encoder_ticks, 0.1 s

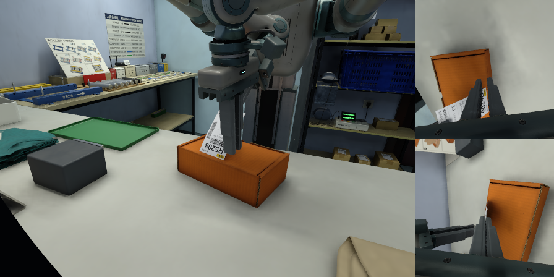R joints 103 3 -113 122 -123 98 47, 566 7 163, 68 -19 -71, -68 19 -71, 0. L joints 101 10 -117 72 115 -78 130, 665 46 121, -15 4 -99, 96 -25 -16, 12. Torso joints 695. Base. Camera 1093 171 311, -86 -36 -37, -40 92 2
3215,2084,768,3438,651,3158,2587,0,3203,2160,719,2864,3359,1166,3526,12,695,0,0,2048

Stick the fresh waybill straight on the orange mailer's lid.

3191,2064,754,3448,636,3174,2622,0,3217,2145,720,2959,3308,1242,3626,12,695,0,0,2048
